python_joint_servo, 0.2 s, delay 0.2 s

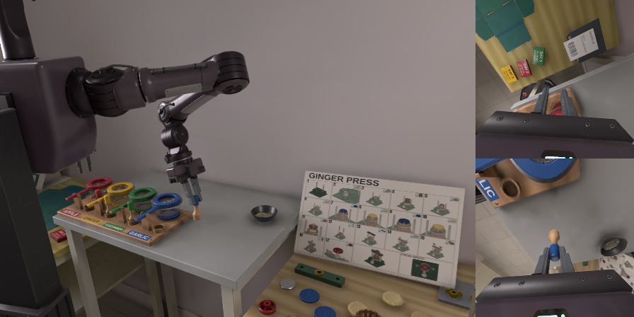R joints 107 68 -136 134 -82 -15 94, 254 -342 127, -15 -28 -95, 87 -49 1, 18. L joints 100 41 -125 92 -62 6 3, 502 243 112, -1 0 -100, 68 -74 0, 24. Torso joints 916. Base. Camera -748 -776 636, 91 26 -33, 25 -97 -7
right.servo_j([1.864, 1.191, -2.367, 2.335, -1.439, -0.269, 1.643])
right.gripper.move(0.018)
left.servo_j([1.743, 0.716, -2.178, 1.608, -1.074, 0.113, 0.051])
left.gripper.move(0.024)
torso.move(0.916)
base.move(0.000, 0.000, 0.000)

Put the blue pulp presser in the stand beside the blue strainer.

right.servo_j([1.745, 0.778, -2.242, 2.394, -1.361, -0.132, 2.170])
right.gripper.move(0.008)
left.servo_j([1.748, 0.720, -2.177, 1.615, -1.077, 0.113, 0.053])
torso.move(0.914)
